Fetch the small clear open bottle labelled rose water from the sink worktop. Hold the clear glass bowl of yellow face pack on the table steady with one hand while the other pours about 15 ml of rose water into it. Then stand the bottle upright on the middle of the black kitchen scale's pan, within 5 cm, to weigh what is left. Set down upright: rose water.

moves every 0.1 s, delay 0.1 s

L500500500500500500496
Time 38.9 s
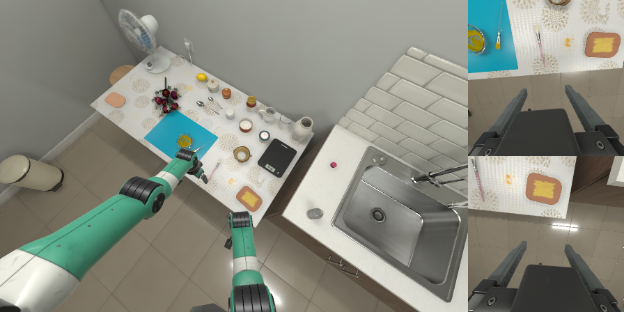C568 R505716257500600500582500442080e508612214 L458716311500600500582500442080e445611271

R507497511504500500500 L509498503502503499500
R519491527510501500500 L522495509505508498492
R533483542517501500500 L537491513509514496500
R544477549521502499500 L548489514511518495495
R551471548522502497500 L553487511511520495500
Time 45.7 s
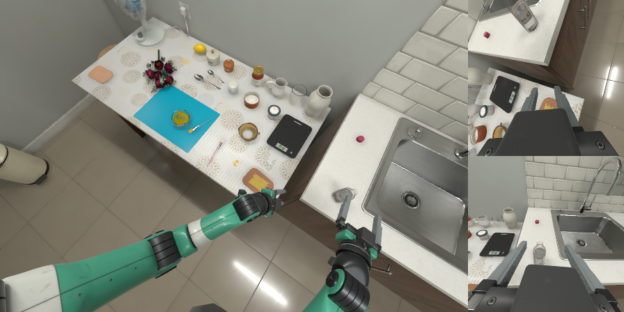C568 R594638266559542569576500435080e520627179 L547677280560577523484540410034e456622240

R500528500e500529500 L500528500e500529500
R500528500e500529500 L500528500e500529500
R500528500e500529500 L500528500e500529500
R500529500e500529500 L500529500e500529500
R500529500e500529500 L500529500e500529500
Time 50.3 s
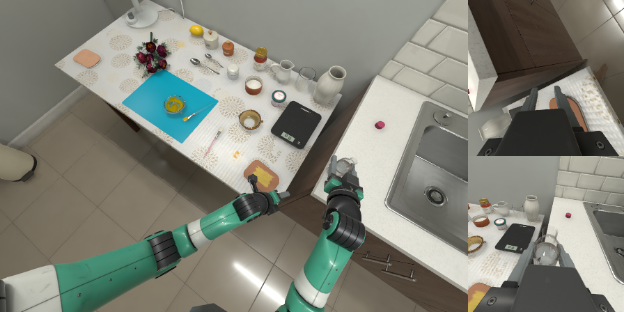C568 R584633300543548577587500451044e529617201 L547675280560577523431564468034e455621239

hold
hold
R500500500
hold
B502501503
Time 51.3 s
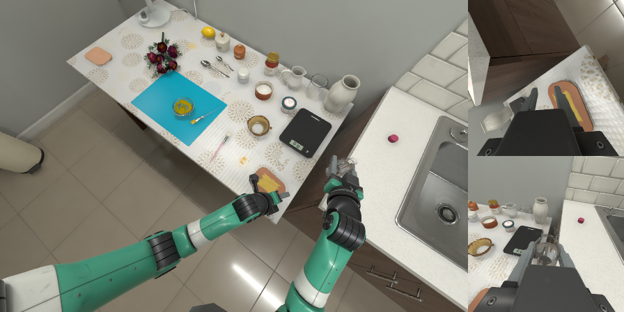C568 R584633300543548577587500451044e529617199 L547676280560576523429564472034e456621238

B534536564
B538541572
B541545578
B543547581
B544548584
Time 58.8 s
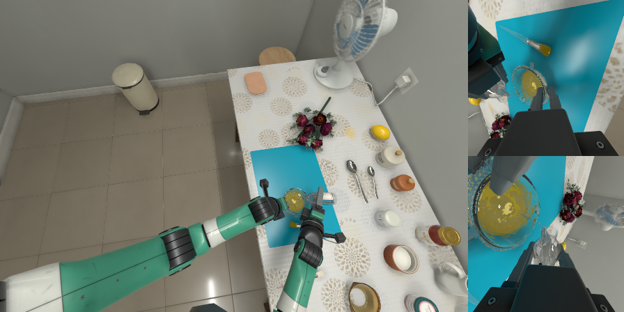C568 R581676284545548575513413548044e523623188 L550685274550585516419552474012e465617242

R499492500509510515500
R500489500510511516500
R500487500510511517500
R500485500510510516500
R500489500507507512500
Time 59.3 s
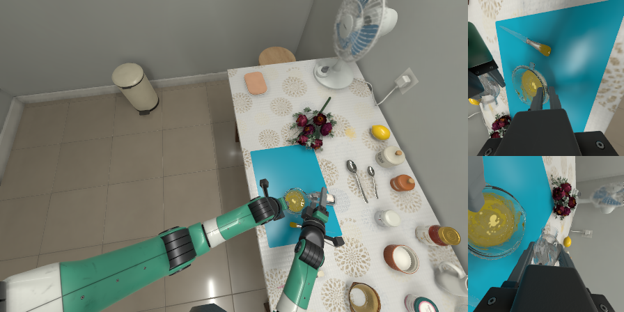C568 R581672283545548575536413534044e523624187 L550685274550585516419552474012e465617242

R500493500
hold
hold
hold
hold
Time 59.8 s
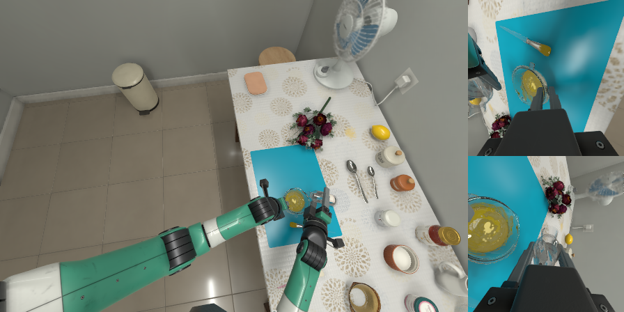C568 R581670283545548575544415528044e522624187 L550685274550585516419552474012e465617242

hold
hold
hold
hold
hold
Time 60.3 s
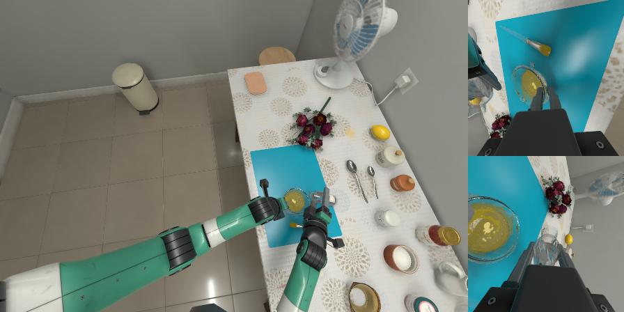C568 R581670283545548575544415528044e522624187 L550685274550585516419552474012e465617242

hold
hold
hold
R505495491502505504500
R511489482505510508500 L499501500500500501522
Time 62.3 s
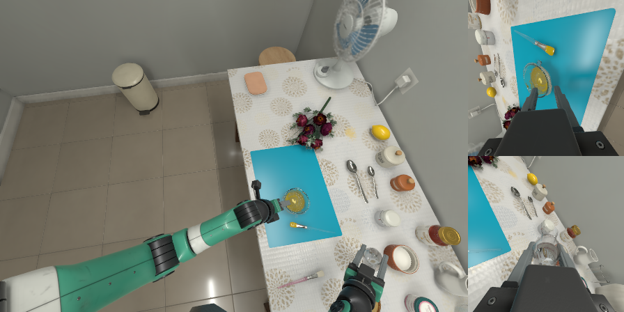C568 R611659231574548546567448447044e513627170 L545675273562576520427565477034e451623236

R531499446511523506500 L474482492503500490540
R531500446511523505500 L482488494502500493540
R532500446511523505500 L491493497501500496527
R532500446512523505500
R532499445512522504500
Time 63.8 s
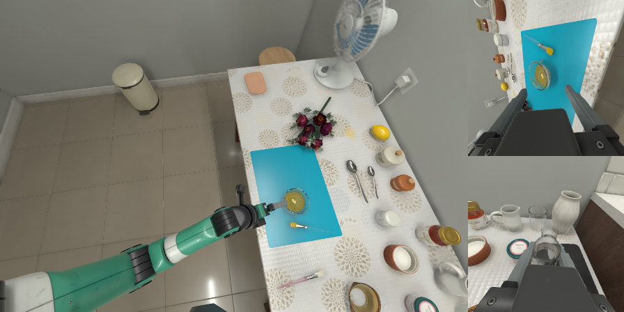C568 R647663166588548499499499400044e532624169 L538670270569569522434572479080e440626232

R525528453501511500500
R519530465500507500500
R511529479500504501500
R505524490
R502516496
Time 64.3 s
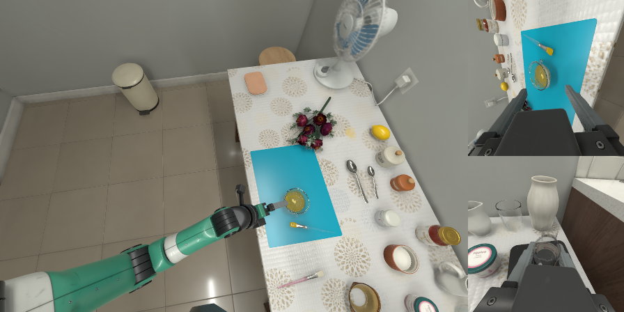C568 R654673153587548490489500401044e543620166 L538670270569569522434572479080e440626232

hold
R500503500500500500500
hold
hold
hold
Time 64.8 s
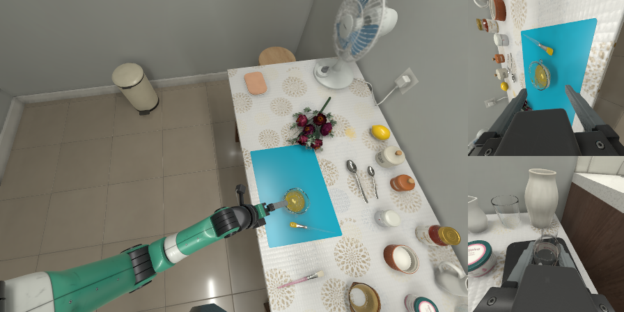C568 R654676152587548490488500401044e546619165 L538670270569569522434572479080e440626232

R500501501500500500536
hold
hold
hold
hold
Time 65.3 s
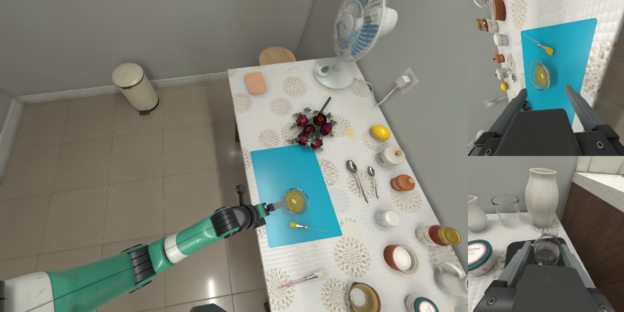C568 R654676152587549490488500401070e546619165 L538670270569569522434572479080e440626232

hold
R491497501500500501500
R475492502500500502500
R457486504500500504500
R442482506501500505500
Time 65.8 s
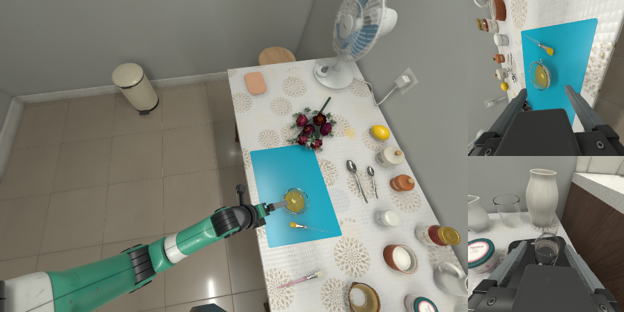C568 R648674153586550490488500401080e538622166 L538670270569569522434572479080e440626232

R435478507501500506500
R432477507501500506500
R434477507500500506500
R438479507500500505500
R451484506500500504500
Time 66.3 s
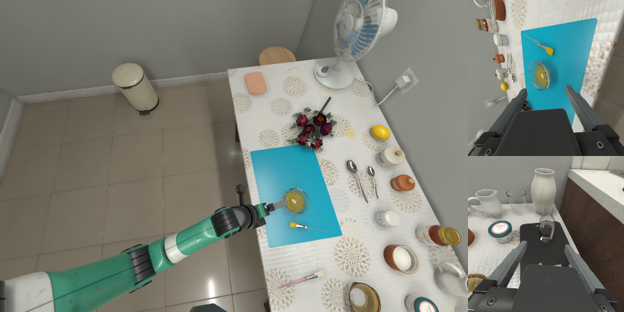C568 R623665156581557490488500401080e512627169 L538670270569570522434572479080e441626232

R469490503
hold
R496498500
hold
hold
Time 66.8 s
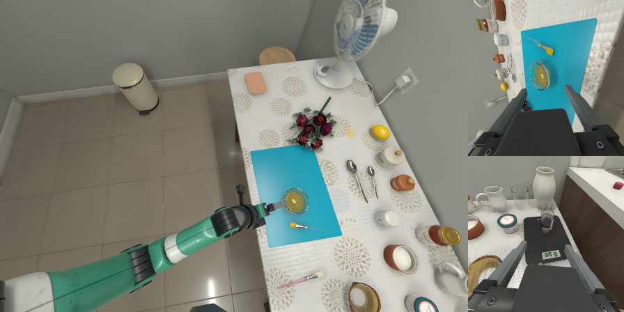C568 R615663157580559490488500401080e505627170 L538670270569569522434572479080e440626232

hold
hold
hold
hold
hold
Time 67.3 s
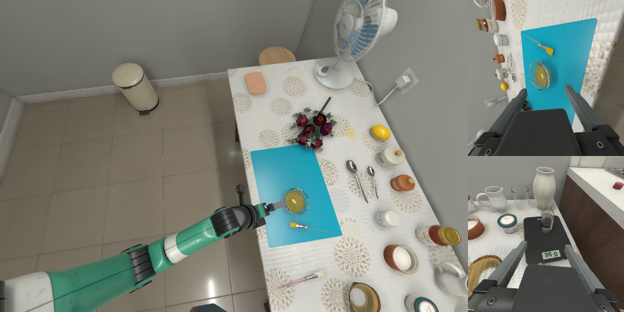C568 R615663157580559490488500401080e505627170 L538670270569569522434572479080e440626232

hold
hold
hold
hold
hold
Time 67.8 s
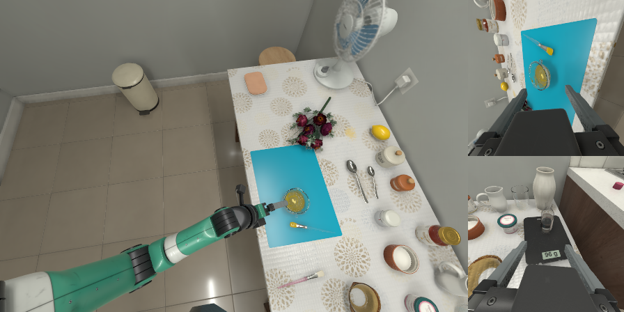C568 R615663157580559490488500401080e505627170 L538670270569569522434572479080e440626232

hold
hold
hold
hold
hold
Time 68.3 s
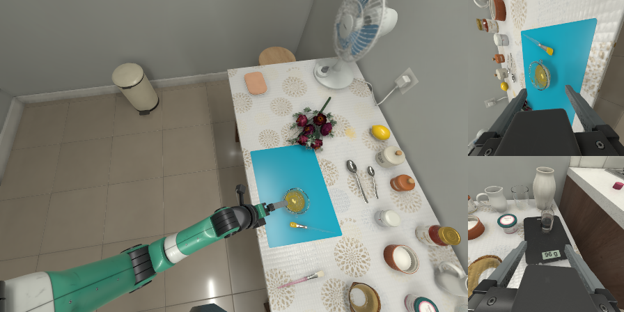C568 R615663157580559490488500401080e505627170 L538670270569569522434572479080e440626232

done
